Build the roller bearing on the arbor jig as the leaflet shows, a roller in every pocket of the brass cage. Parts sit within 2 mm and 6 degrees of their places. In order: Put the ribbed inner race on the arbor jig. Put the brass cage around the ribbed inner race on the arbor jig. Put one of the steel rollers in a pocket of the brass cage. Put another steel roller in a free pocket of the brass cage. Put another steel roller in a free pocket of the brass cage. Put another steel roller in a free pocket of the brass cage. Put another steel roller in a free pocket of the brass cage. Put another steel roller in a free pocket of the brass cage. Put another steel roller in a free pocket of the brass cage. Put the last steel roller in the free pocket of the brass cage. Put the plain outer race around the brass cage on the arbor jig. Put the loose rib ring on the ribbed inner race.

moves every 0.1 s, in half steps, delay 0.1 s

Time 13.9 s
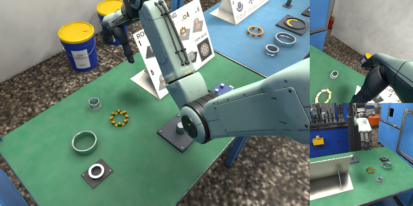C548 R470626426500600500435500576115t519487648i527625649m505626650r484626645e531614343

hold
R500506500
R500518500e500518500
R500532500e499534502
R500534500e499538502
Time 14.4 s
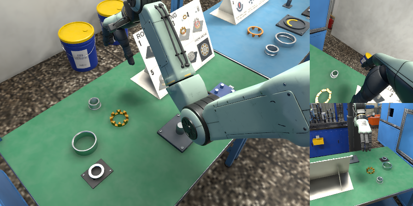C548 R470629425500600500435500576115t519487648i527625649m505626650r484626645e532615343

R500524500e499528502
R500510500
hold
hold
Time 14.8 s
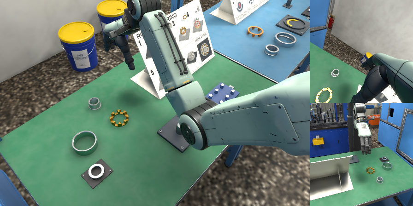C548 R470633426500600500435500576115t519487648i527625649m505626650r484626645e531621343

hold
hold
R488516501
R476532499
R465548498500502500500
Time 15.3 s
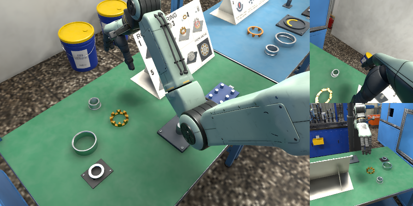C548 R469635426500600500435500576115t519487648i527625649m505626650r484626645e531621343

R457558500
R450570501502504501500
R444578500502504501500
R442580499502504501500
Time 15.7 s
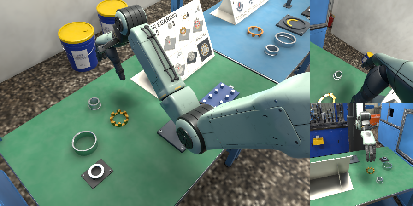C548 R458650426500600499437501578115t519487648i527625649m505626650r484626645e528622340

R441580501502504501500
R441580501502504501500
R442578499502504501500
R451570499502504501500
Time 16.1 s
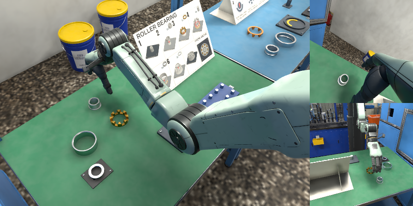C548 R447666426501600499439501579115t519487648i527625649m505626650r484626645e523620340

R458558499503504504500
R470546500
R482534500
R493518501
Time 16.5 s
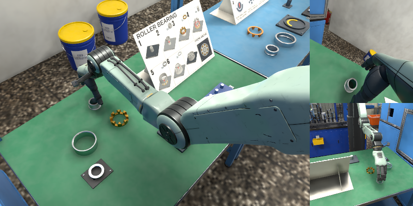C548 R437679426500600499441501581115t519487648i527625649m505626650r484626645e517616342

hold
hold
hold
hold
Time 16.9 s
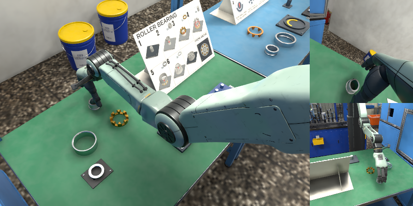C548 R436682426500600500441500581115t519487648i527625649m505626650r484626645e517615342

Rr500498500
Ri502500500m501500500r500477500
Ri503500500m502500500r501439484
Rm503500500r502427449
Rr502451438
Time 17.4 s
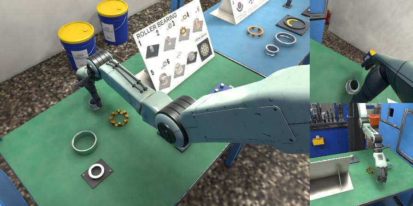C548 R436682426500600500441500581115t519487648i530625649m507626650r484581639e517616342

Rr502483453
Rr501498484
Rr501500494
R500504500t500502501i500496501m500498500
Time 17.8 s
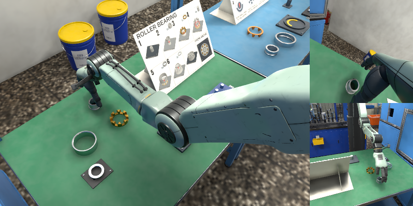C548 R436682426500600500441500581115t519487647i530625649m508626650r486548582e517616342

R499518502t500505501i500492501m500495500
R501532503t500508501i500490501m500492500
R501544503t500510501i501490500m500490500
R501550503t500510501i501490500m500489500
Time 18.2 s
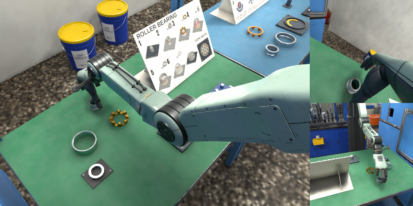C548 R436685426500600500441500581109t520491648i530617650m508621650r487548580e516615342

R500544500t500507500i500490499m500489500
R500530500t500505499i500490500m500489500
R501516498t500503498i500490500m500489500
Rt500506499i500495500m500489500
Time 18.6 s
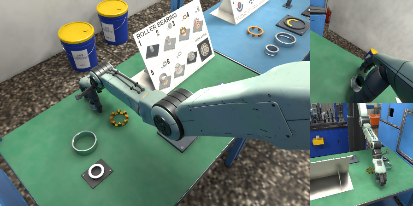C548 R436695426500600500441500581084t520502649i531604650m508607650r487548580e514612345

Rt500508500i500495500m500495500
Rt500510500m500496500
Rt500504500
Rt500509500i500494500m500494499r500500497
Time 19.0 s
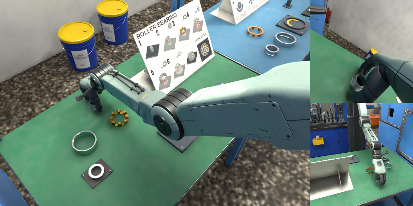C548 R437695426500600500441500581066t520512649i531596650m508597650r487548580e514612345

Rt500501500i500498500m500498500r499500500
Rt500503500i500495500m500496500r500500501
Rt500504500i500495500m500496501r500500502
Rm500495500
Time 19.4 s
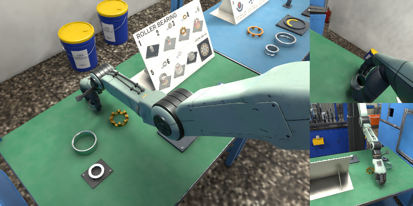C548 R437695426500600500441500581059t520515649i531593650m508594650r486548579e514612345

Rt500505500i500495500m500495500
Rt500504500i500495500m500495500
Rt500504500i500494500m500495500
Rt500505500i500494500m500495500
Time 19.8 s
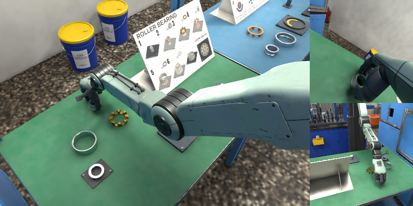C548 R437695426500600500441500581047t520521649i531586650m508587650r487548580e514612345

Rt500505500i500500499m500495500
Rt500504499i500498499m500498499
Rt500510498i499495499m500496498r500500497
Rt501515497i499492499m500494497r500500496
Rm500493498
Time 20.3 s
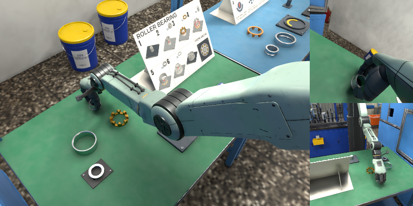C548 R437695426500600500441500581041t520523649i531583650m508584650r487548579e514612345

Rt501516497i499491498m500492498r500500496
hold
Rr500500497
Rr500501497
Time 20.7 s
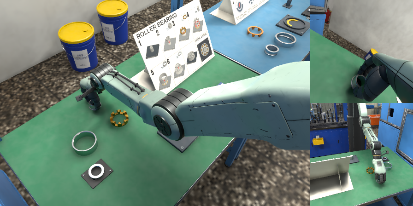C548 R437696426500600500441500581040t520524648i531582650m508584650r487548574e514612345

R500488500
R500474500r500501497
R504452500
R511436497r500501497
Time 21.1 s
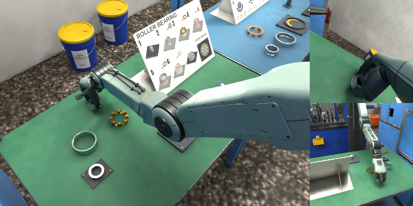C548 R437693426500600500441500581040t520524648i531582650m508584650r487549571e515613344

R528438490
R548448482
R562460476r500501499
R576474470
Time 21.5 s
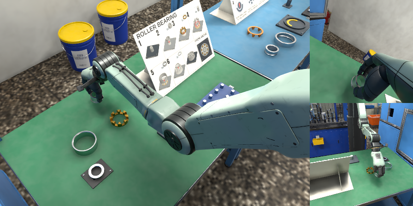C548 R444679423499600501441499581039t520524648i531582650m508584650r487550568e525623336

R594490463
R602498460
R603500461
R602500463
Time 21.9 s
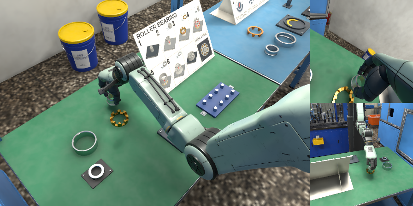C548 R462677416499600501441499581039t520524648i531582650m508584650r487551567e536630326

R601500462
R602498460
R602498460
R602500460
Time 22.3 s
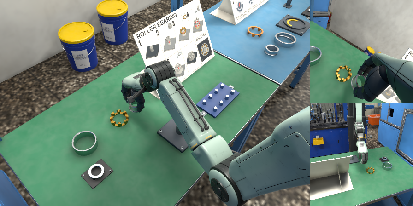C548 R485677408499600501441499581039t520524648i531582650m508584650r487551567e550636313

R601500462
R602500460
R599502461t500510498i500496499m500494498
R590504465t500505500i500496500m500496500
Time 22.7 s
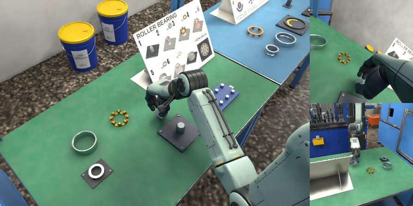C548 R507676399499600501441499581018t521538646i530574648m508577648r487551567e559638298

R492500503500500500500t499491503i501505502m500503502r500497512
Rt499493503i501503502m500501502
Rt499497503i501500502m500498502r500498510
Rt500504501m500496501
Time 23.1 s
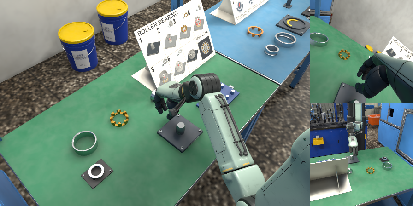C548 R511676397498600501441498580022t520535648i531576650m508577649r487548576e560638295

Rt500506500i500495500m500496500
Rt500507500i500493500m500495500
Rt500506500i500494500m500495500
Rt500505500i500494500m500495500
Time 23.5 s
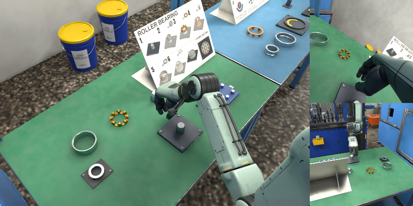C548 R512676397499600501441498581012t520540649i531570650m508572650r487548579e560638295

Rt500506500i499494500m500495500
R504492500t500497500i500505500m500503500
R511476501500498500500t500492500i500512501m500508500
R521460504500492500500t500488500i500514500m500512500
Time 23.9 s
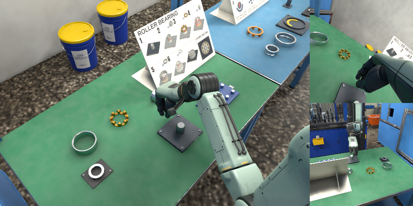C548 R512676397499600501441499581001t520546649i531565651m508566650r487548579e560638296

R535446507500480500500t500488500i500512499m500512500
R552444509498472499500t500489500i500510499m500511500
R567450510498468499500t500489500i500511500m500511500
R578454511499466497500t500489500i500511500m500511500
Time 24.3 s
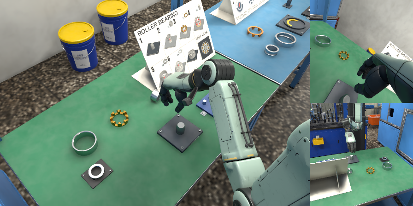C548 R519665398499600501431499572031t520531649i531581650m508581650r487548579e559638300

R582460511499464497500t500488500i500511500m500511500
R579466512498466499500m500508500
R575470512496470498500
R562474510497476496500i500502500
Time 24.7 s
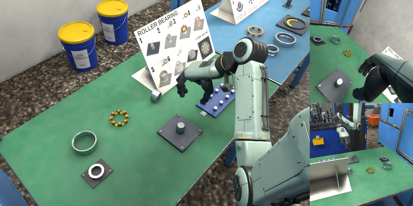C548 R537656401499600501414498551057t520518649i531594650m508595650r487548579e561637312

R548480507499486497500
R531486505498494499500
hold
hold
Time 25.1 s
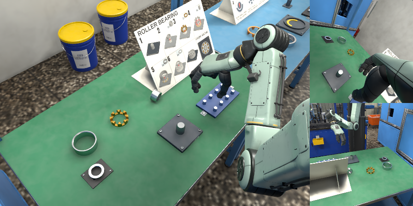C548 R548651402499600501409499540061t520516649i531596650m508596650r487548579e565635320

hold
R500500500
R495504504
R484510514
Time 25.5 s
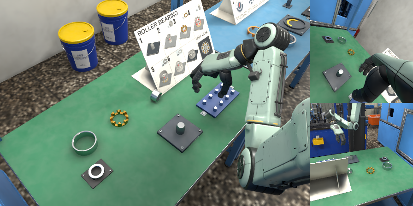C548 R548651402500600500408500540061t520516649i531596650m508596650r487548579e565635320

R468520526500502500500
R454528537500504500500
R443534545502504501500
R437538553502506501500
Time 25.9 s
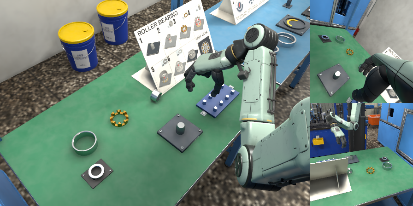C548 R540656409500600499409500542061t520516649i531596650m508596650r487548579e563634324

R432542557502508501500
R429542558502508501500
R434540554503506499500
R442534547504506500500
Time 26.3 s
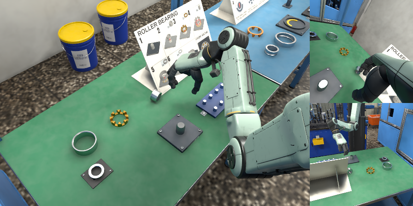C548 R525666421500600499411501547061t520516649i531596650m508596650r487548579e558631331

R454528537504506502500
R466522527
R477514518
R491504509
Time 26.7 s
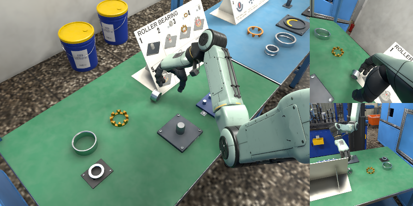C548 R515672429500600499413501549061t520516649i531596650m508596650r487548579e555630335

hold
R500500500
hold
hold
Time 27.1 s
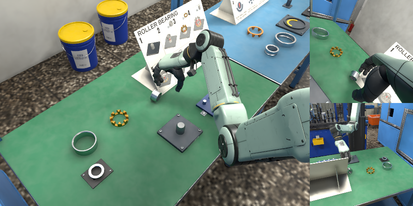C548 R515672430500600500413500549061t520516649i531596650m508596650r487548579e555630335

hold
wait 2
R500502496501512507500t500504500i500497500m500497500
R499504493501526516500i500499500m500498500
R502506492502530519500t500509499i500496499m500496499r500501498
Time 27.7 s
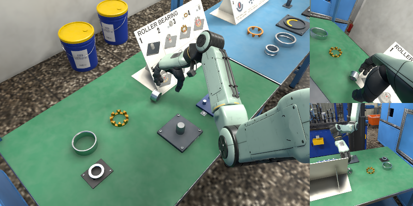C548 R515672429498600500415498552060t520517649i531596650m508596650r487548579e555630333

R502506492502530519500t500501500i500498500m500498500r500500501
R499508493502530519500t500504500i500497500m500497500r500500499
R498508495504528518500t500497500i500499500m500500501r500500501
R500510496504528518500
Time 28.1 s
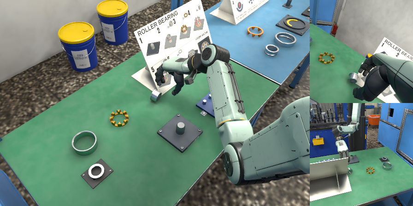C548 R514674428482598504433485573050t520522649i531592650m508592650r487548579e558635321

R501510494502530519500m500501500
R499510493502530519500
R498510495502530517500
R497510496502528517500
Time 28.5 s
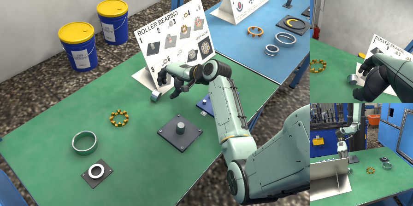C548 R514676427470595511454475585053t520520649i531592650m508593650r487549579e559637311

R497510496503528520500
R499510497503530520500
R500512496502530517500
R497512496502530517500
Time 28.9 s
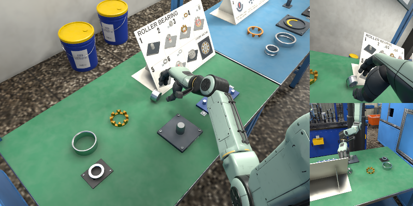C548 R513678427460589521479469593053t520520649i531592650m508593650r487549579e559638302

R496512498502530519500
R497512496502530519500
R498510499502528517500
R498510499503526515500
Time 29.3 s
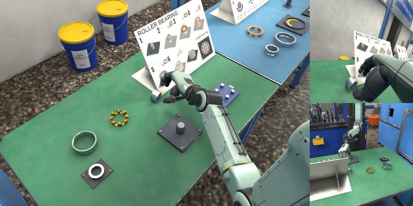C548 R512680427454583532505467594053t520520649i531592650m508593650r487549579e560638296

R498508499502524514500
R496508498501520512500
R496508498502518510500
R498506499502516510500
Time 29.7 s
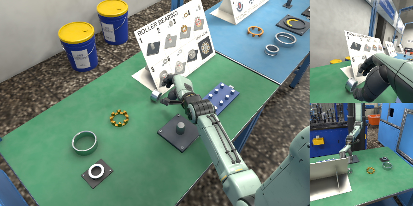C548 R511682427452578540522467592053t520520649i531592650m508593650r487549579e561638295

R500504500502514510500
R498504499500514509500
R498506499500516509500
R497506501502516510500
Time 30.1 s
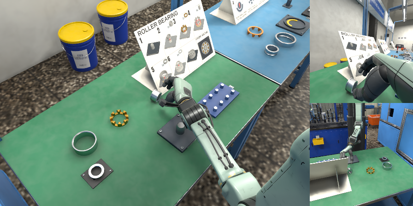C548 R511683427452574546535468588053t520520649i531592650m508593650r487549579e561638294

R497506501502514510500
R497506501500514509500
R497510501501518512500
R496510503502516510500
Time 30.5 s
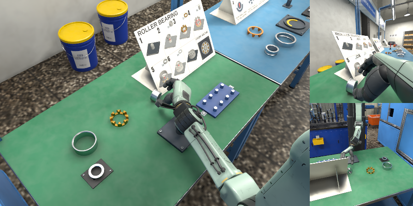C548 R511684427452570553549471582053t520520649i531592650m508593650r487549579e561638295

R497506501500508504500
R498502499499502502500
R500500500
hold
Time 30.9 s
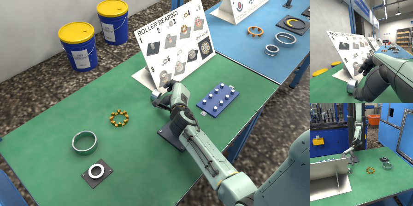C548 R510685428453568556555473579053t520520649i531592650m508593650r487549579e560638295

hold
hold
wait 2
R495510506
R489520512
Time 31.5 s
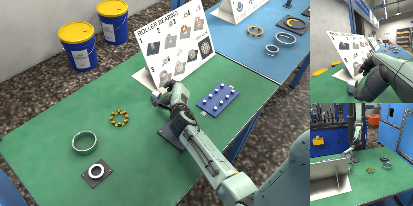C548 R510685428453568556555473579053t520520649i531592650m508593650r487549579e560638295

R485526515
R484528519
R485526517
R487522516
